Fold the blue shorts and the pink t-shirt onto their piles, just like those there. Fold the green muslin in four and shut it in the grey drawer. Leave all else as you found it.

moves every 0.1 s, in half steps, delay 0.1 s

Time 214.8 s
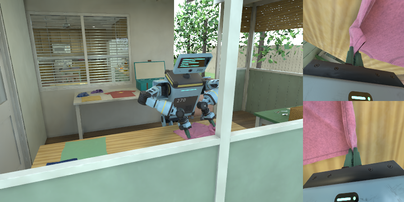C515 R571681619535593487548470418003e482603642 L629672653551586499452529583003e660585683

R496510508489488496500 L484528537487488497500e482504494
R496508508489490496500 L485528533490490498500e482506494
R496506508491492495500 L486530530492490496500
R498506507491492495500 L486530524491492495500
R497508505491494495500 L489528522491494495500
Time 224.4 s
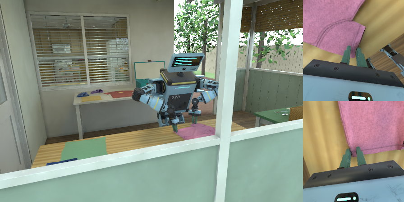C515 R550687663522597502549491413019e468602673 L601688711497598480418509557018e672600721

R502502493495500497491 L505500496496500495491
R502502496495500497495 L505500496495500494495
R502502496497500497495
L502500499
R500502500500500500500
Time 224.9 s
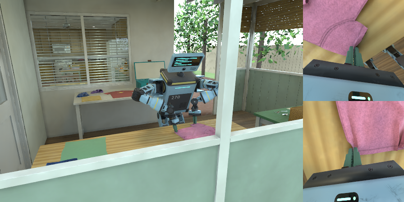C515 R550687662525597499549486414003e467603673 L602688710501598478419514556004e670599720

hold
hold
R500500500501500502500 L500494497504502499500
R502496499504500502500 L503484495510504497500e497476500
R500492497505500503500 L504478492515506496500e497466500
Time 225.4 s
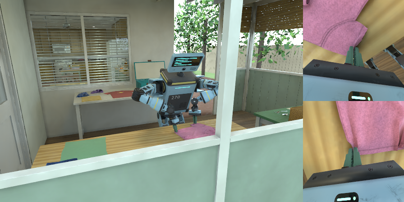C515 R550687662524597500549488414003e468602673 L602686709502598481420513558004e670597720

R500490497507500505500 L504474489517508496500e496466501
R500490497508498504500 L504472489519510495500
R502490496508500504500 L507470486519510495500
R502492496508500506500 L507472484519512495500
R502492493508500506500 L509472480518514493500
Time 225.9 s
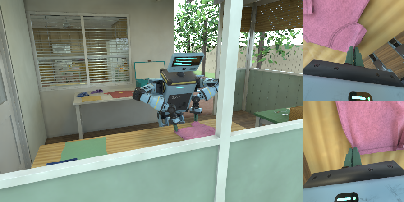C515 R551684661520598507550496413003e470601672 L604678706506600498426505567004e669589720

R502492493509502505500 L514470473520518489500
R504492492511504504500 L515466467521522491500
R504494492511506507500 L518464462522524492500
R504496492511506507500 L520466458521526491500
R504494489511508507500 L522470454521530491500
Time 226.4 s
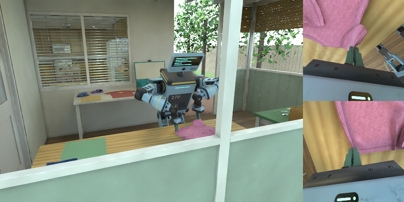C515 R552682659515598516546507412003e475600670 L608669696516598516441496581004e665586718

R504494489512508505500 L520474452519530492500
R504496489511508504500 L520480452515528496500e474498487
R504498489509508505500 L520488455513526500500
R505500491509506505500 L519496456511524504500
R505500491508506504500 L517504458508524506500
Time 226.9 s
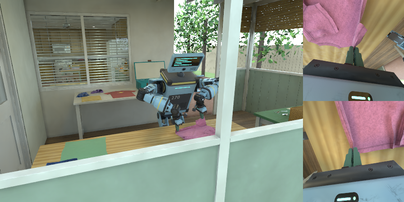C515 R553681656512596525539519410003e479601668 L613664684523594525464484592004e659588715

R504502492507506502500 L517512460506524508500
R502502490507506502500 L517516460506524511500
R504504489508506504500 L517520460507524512500
R505506491508506504500 L517520460507522512500
R504506492505506503500 L515522462505520512500e491522495
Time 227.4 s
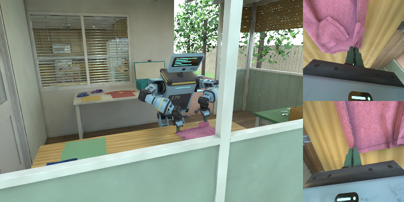C515 R554682653511594531533526409003e483603667 L618668673519594527487475596004e657595713

R504504492505506503500 L516524463505518512500e488520495
R504504492507506502500 L515524467507516512500
R504506492507504502500 L513524469507512512500
R504506492508504504500 L513528469507510515500
R504506492510504502500 L512532470508510516500
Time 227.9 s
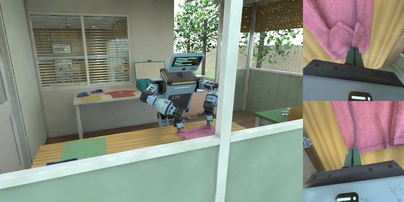C515 R555683651510592537528533410003e487605666 L622675663510594531504468595004e653603711

R504506492510502502500 L510534471510508515500
R501506492508502504500 L510530474510506515500
R501504494507502502500 L508526478509504514500
R502504496504502502500 L507520484506504511500
L504512492
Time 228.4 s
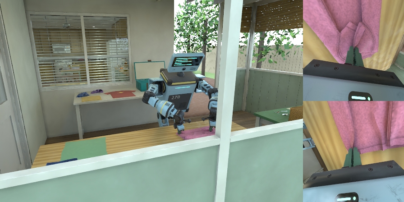C515 R555685649509590543525540412003e491607665 L624683657499592539514461591004e639614709

L502504499
hold
hold
hold
R500500497495500497506 L499502496494500499510
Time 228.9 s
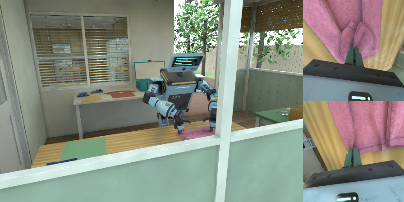C515 R555685649509590543525540412003e491607665 L624683657499592539514461591004e639615709

R502500493486500496514 L499502493487500503513
R502500490479500494500 L498500491481500502500
R504500492476500493522 L498500491477500503509
R502502490474500493500 L495502488475500505500e555478514
R501502489474500493519e478478505 L497500487474500506510e551478515
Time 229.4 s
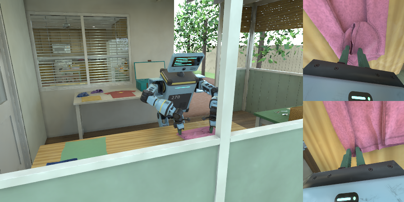C515 R556685647514596525527521406025e485604666 L624684654497598522515479597026e653610712

R503498487471498493500 L497500487471500508500e555484520
R504496486469498494508 L499498486469500510509e555486522
R505498491473498496500 L499500486475500510500
R504498489479498497500 L497500484481500508500
R504500489486498499500 L496500483487500506500
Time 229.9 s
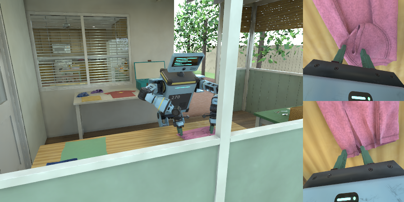C515 R557684644518598501529496404042e481599667 L623684650489599498516504599045e665607717

R504500489491500502500 L496500483492500506503
R505500488494500502500 L496500483497500505500
R506500485494498502503 L498500481497500503500
R506500485 L496500480497500503500
R506498485498500501504 L496500480497500503503
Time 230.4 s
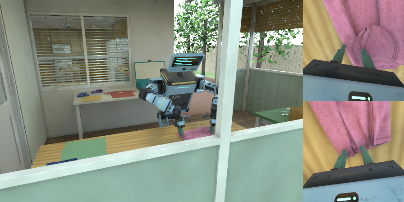C515 R559684640517598495530490405045e483599667 L622684645485599493516509598048e663609716

R507498489498500501500 L499500483
R505496491498498501500 L500496487
R504488492 L500488490500498500500
R502478493499496498504 L500480490500496500504
R502474496 L499474493500496500500
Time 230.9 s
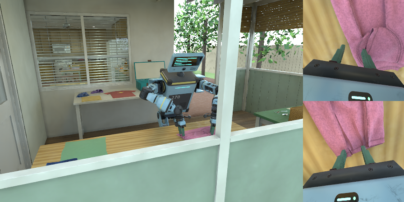C515 R560681637517598494532489406050e485598666 L622681641485599492514510598055e660609715

R500474497500496500500 L499472496500496500500
R503474500501492502500 L501472502500492500500
R504476502501492502503 L505474509500488500500
R505476503501490502500 L508474519502486499500e524472511
R507474505503488503500 L510472528503482497503e527466514
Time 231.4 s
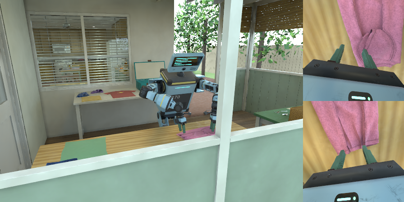C515 R561674638516599496538490408053e484595666 L623674643486599491506510599055e664603716

R508474506503488503500 L511472535503478497500e532468517
R511474507503486503503 L512472540503476497500e535472521
R510478510501484504500 L513476544504472499500e536470525
R512476508501484504500 L513474544503472497500
R510482510503482503500 L508480545505472496500
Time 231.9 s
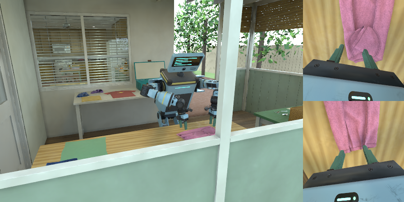C515 R563667640513599500551493414056e487592666 L626666654491599491481507598058e673595722

R510486510503482503504 L506484545504470499500
R513486510501482504500 L503488542504470499503
R516488510501482504500 L499492540503472500500
R516494510503482503500 L494496533503472500500
R517498512501482502500 L490498532504472502500
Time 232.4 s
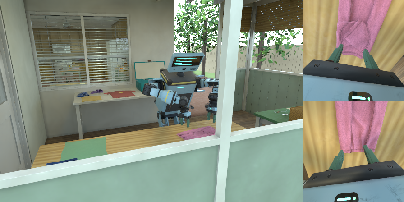C515 R567664643509599504565497424060e492591665 L626663665494599491455505589061e679590727

R520498512501482502500 L488500533504472502500e506486508
R523498512501482502500 L487502534503470503500e508486509
R524498514501480502500 L485502535501468504500e506490508
R527498514501478502500 L486502537503466503500
R530498517501478502500 L486502537503464503500
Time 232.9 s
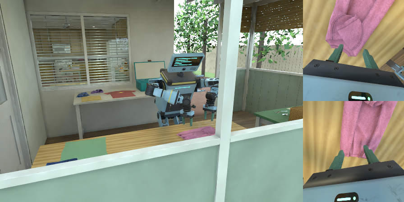C515 R574664646507600506579499438060e499591664 L623664675494599492431502572061e681587730

R531500516500478500500e534494498 L486502537501464504500
R532500517500478500500 L485504538501462504500
R532498517501478502500 L485504538501462504500
R534498519501478502500 L485504538501462504500
R535498518500478500500 L485502538501462504500e502488506
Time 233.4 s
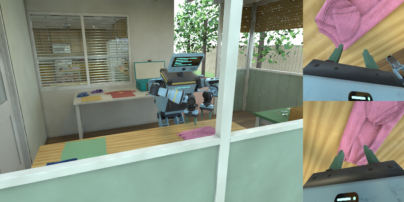C515 R583663651504600508590500456060e508591664 L619665685493599490409498542061e683586732

R535500518500478500500 L485504538500462503500
R535500518500478500500 L485504538500464503500
R536500519501478502500 L486504537501464504500
R534500519501480502500 L487502534499464506500
R534500519500480500500 L487504534500466503500
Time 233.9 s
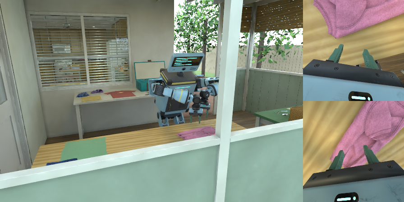C515 R593663656501600509597501476060e518592664 L615666695494599487400495508061e684584733

R534500519498480501500 L488504533500468503500
R533500522500480503500 L488504530500470503500e500496500
R536502525501478502500 L490504526500472503500e497496497
R536504525503478503500 L491502523500474503500e496498495
R537506526503480503500 L491502523498478501500
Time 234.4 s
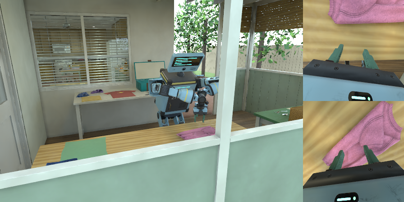C515 R602664663497599510600503496060e529593667 L612667703495599485402493480061e683584733

R538506528503478503500 L494504521498482501500
R537506529501478504500 L493502516500484503500
R538506531500480503500 L495502512501486502500
R537506529501480502500 L498502510500490500500
R534506526503480503500 L498500504
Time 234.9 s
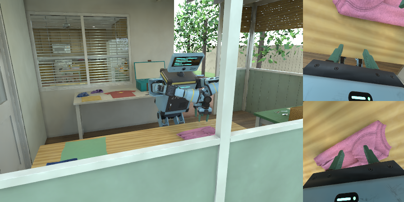C515 R613665671492599510598506517060e542596671 L610667708497599484406492466061e682585732

R533506525501482504500 L498500501500498500500
R529506523500484503500
R526506520501486502500
R520504515501490502500
R516502513501492502500
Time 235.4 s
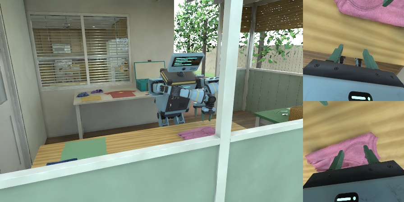C515 R620667677487599510595509531060e552598676 L610667708497599484407492466061e682585732

hold
hold
R500500500
R500500500
B501500500
B508504500
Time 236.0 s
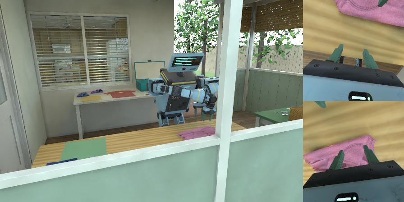C515 R621667677487599510594509533060e553598677 L610667708497599484406492466061e682585731

B521511499
B535517498
L508504494 B545521498
B548523499
B545522499
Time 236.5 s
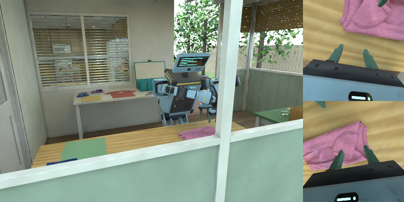C515 R636667662487599510594509532060e568598662 L625667693497599484406492466061e697585716

B536518498
B523512499
B510505500
hold
hold
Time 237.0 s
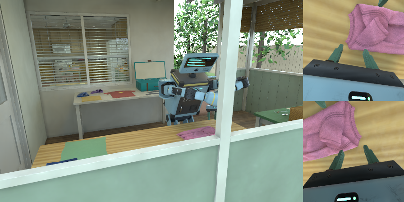C515 R645667653487599510594509532060e577598653 L634667684497599484406491466061e707585707

hold
hold
hold
hold
hold
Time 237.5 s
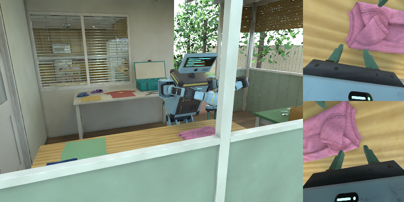C515 R645667654487599510594509532060e577598654 L634667684497599484406492466061e706585707

hold
hold
R503512500500498500500 L501510502
R506522501 L502522506500498500500
R508532504500496500500 L505532509
R511538504500494500500 L506538511500496500500
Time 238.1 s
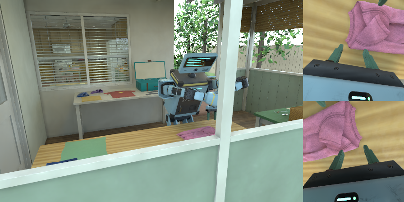C515 R646670654487599510594509533060e578601655 L634670685497599484407492466061e707588707

R510540502 L506540511
R510542502500496500500 L503540510498498501500
R507538502 L502536506498498501500e496524495
R504532502500498500500 L502532506500498500500
R503524500 L501526504
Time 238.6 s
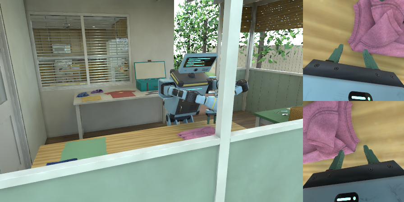C515 R648681654486599510593509537060e582608657 L635681687497599484407491463061e707595706

R501522502 L500522500
R500518500 L502518499
R500516500 L500516500
R500512500 L500512500
R500510500 L500510500
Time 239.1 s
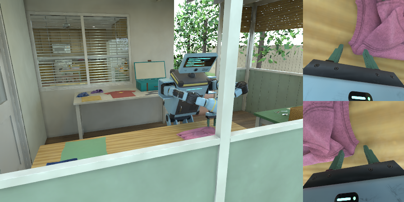C515 R648686654486599510592509537060e583611658 L635686687497599484407491463061e706599705

hold
R499506498500500500500
hold
hold
R496506498498500501495 L497500497500500503493
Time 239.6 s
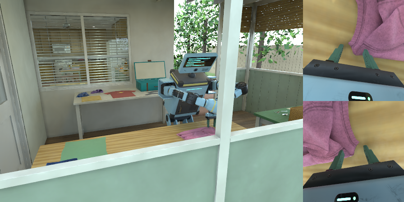C515 R648687654487599510592508537060e582611658 L635687688497599484407491463061e706599705

R495506497500500503489 L495500497500500503488
R492506496498500504500 L495502497
R491506495498500504482 L495500497498500501494
R488506495498500507500 L492500496
R488504495498500507491 L492500496498500504494
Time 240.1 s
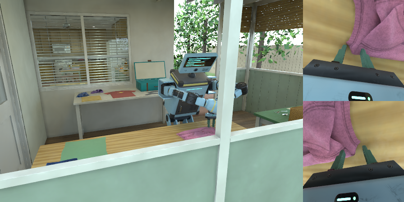C515 R648687654486599509592509537044e582610658 L634687687495598483408489463043e706600705

R488504495 L495500497
R488504495498500507493 L495500497498500504494
R488504495 L495500497498500504500
R489504496498500507494 L495500497498500504495
R489504496496502508500 L493500498499500506500
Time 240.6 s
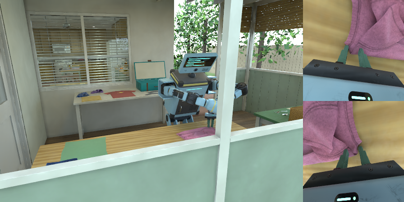C515 R646687653483598508592513537027e582610658 L632687686492598482408486463026e707601705

R489504496496502508493 L493500498498500507494
R488504495496500508500 L495500497498500507500e508500506
R488504495498500510490 L495500497498500507490e504500505
R489504496498500507490 L495500497498500504490
R493502498498500504494 L493500498498500501495
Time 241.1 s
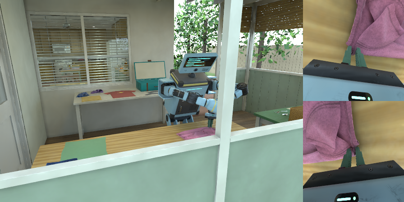C515 R644687653477597506591520536012e584610659 L631687685486597480409479464011e708602707

R495504497500500503494 L494500499500500500495
R499504498500500500500
hold
R499504498
R499504498500500500490 L500500500500500500490
hold
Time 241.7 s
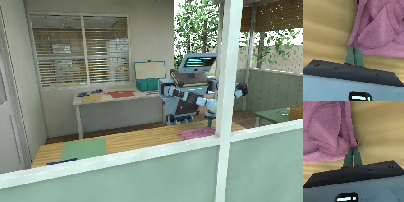C515 R643687652475597505591521536004e584610659 L630687685486597479409479464005e708602706

L502502499
hold
R500502500 L500500500
R497494500 L496492498
R495486497 L495482497
R491476495 L491474495
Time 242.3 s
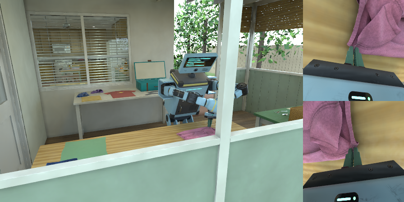C515 R642685652475597505591521536004e583609658 L629685685486597480409479464005e708601706

R489470496 L488470495
R488466495 L486466496500498500500
R485464494500498500500 L485466494e488472492
R482466494 L481466492
R481466492502500499500 L478466489502500499500
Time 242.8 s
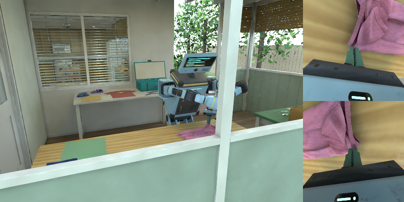C515 R638676651476597505591521537004e578602654 L625676683486597479409479463004e704594704

R478466489503500497500 L476466489
R474464487502498496500 L473464489502498496500
R471464487502498496500 L471464487501498494500
R470464486502500496500 L469464484501500494500
R470468486503500495500 L467468485503500495500
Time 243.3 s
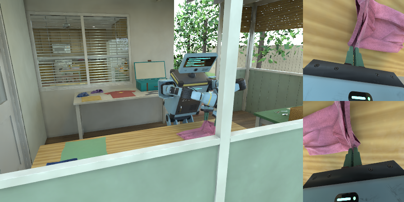C515 R631666647479598506591517538004e568595649 L618666680490598481409483462004e696588698

R470470486503498495500 L467470485503498495500e457476479
R467474485502498496500e457478486 L466474484502498496500e458476480
R466474484502500496500 L465474482502498496500
R465474482503500495500 L462474482502500496500
R460480483503498495500 L459476482503500495500
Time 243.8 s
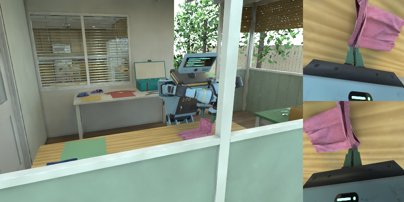C515 R622659643484598509591511539004e555590644 L608658675495598483409489460004e685582693

R459476479502498493500 L458476480502498493500
R461478480502500493500 L458478480502498493500
R463482484503500495500 L460480483502500496500
R466484484502498496500 L466482484502500496500
R473486486502498496500 L473486486502498496500
